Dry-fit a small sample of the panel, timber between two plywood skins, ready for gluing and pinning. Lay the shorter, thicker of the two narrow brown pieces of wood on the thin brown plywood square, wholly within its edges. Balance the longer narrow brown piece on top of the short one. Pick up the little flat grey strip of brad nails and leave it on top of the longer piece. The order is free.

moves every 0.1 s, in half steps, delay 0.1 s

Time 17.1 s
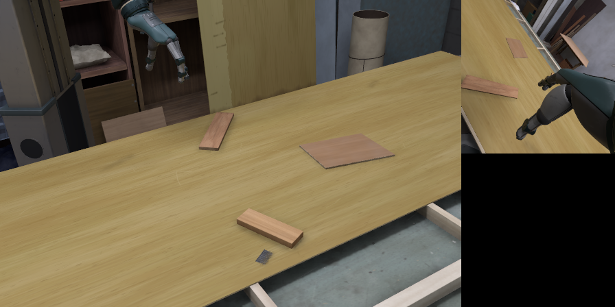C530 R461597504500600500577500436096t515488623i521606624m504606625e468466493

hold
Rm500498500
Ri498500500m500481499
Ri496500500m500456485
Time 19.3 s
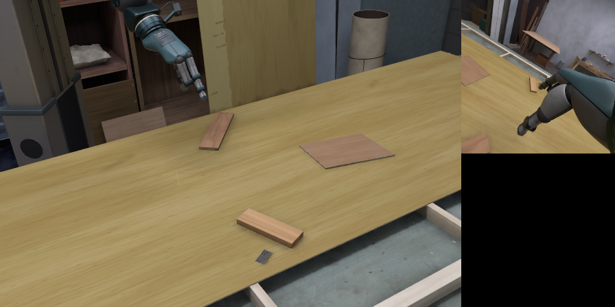C530 R481597470533594496540482410063t515494625i515599626m506544574e460467484

R548502406506526475500t500503500i500498500m500500501
R548502406508524477500t500513502i500488502m500500498
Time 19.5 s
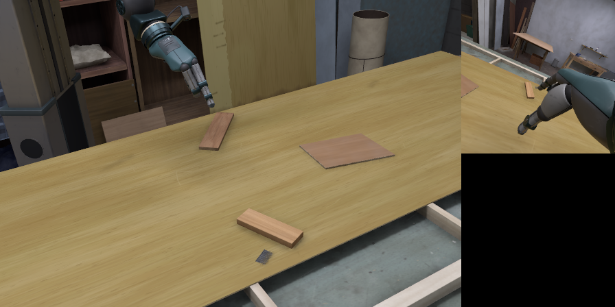C530 R488597458543590495527482405056t515498626i515595626m506544573e458468483

R549502405508522477500t500499499i500500499m500500501
R549500405510522478500t500498498m500500501
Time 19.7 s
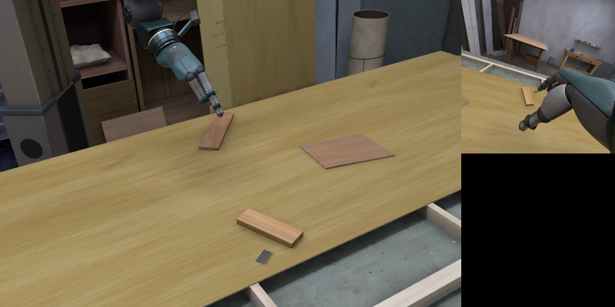C530 R494597448550586494518483403052t515501626i515591627m506544573e457470481

R549502405511522479500t500496498i500504498
R549502405511522479500t500501499i500499499
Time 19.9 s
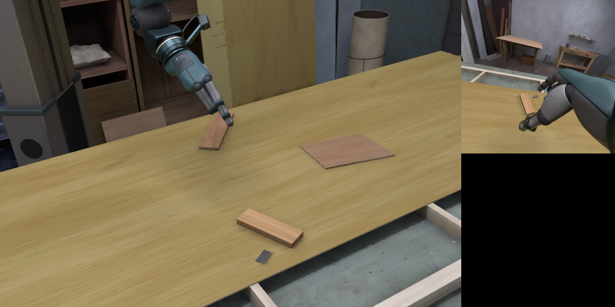C530 R498597441555584494511485402055t515499625i515594626m506544574e457472480

R549502405513520481500t500504500i500496500
R549504405515520482500t500505500i500495500
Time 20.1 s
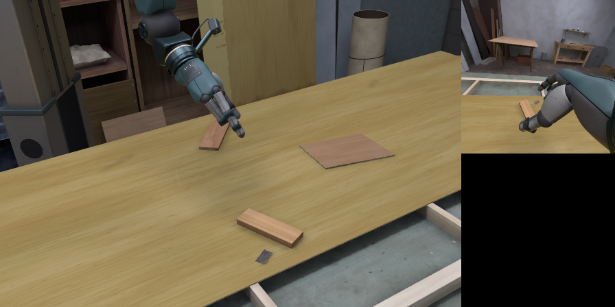C530 R504597431560580493503490401052t516501624i515592625m506544574e456475479

R544504413512518483500t500505500
R537506426511516485500t500505500i500495500
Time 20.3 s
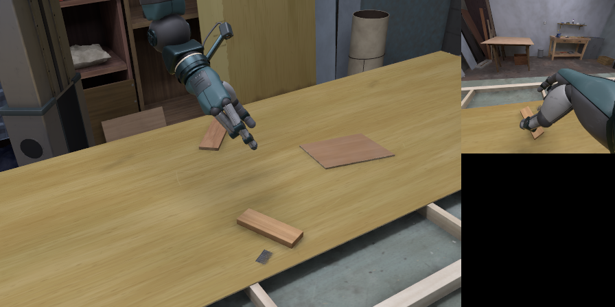C530 R509598422565576493496495400048t516504624i516589626m506544574e456479478

R527508444508512490500t500513500i500487500m500500497
R515508463504508493500t500504500i500495500m500500499
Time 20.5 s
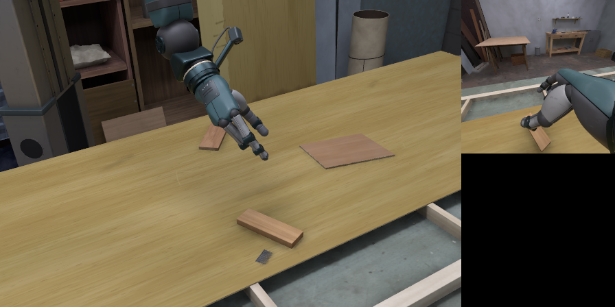C530 R513598415567574493491499400041t516508625i515584626m506544574e456482477

R506506481503504497500t500497500i500504500m500500501
hold
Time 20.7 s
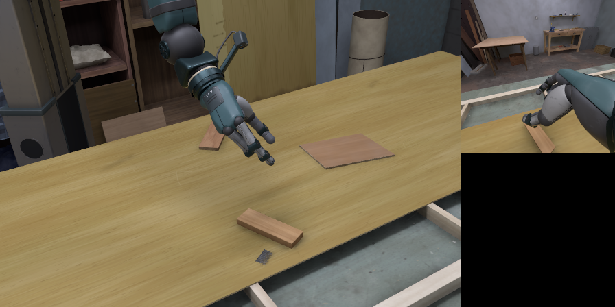C530 R514599413568573493489500401039t516510625i515583626m506544573e456484477

hold
R498500499
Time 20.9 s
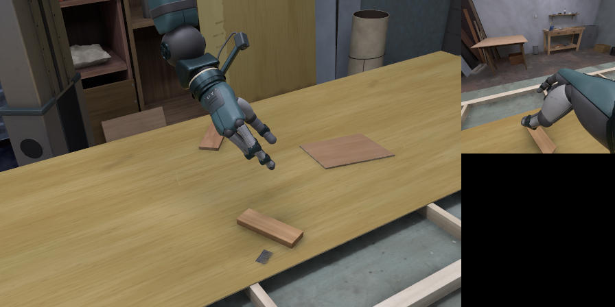C530 R514599413568573493489500401045t516506625i515587626m506544574e456484477

hold
R498504499
R500514500e500514500
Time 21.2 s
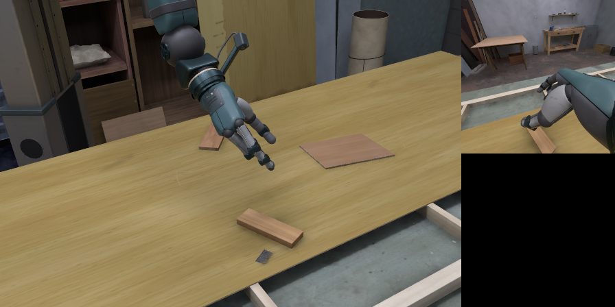C530 R514600413568573493489500401045t516506625i515588626m506544574e456484477

R500528500e500528500
R500542500e500542500
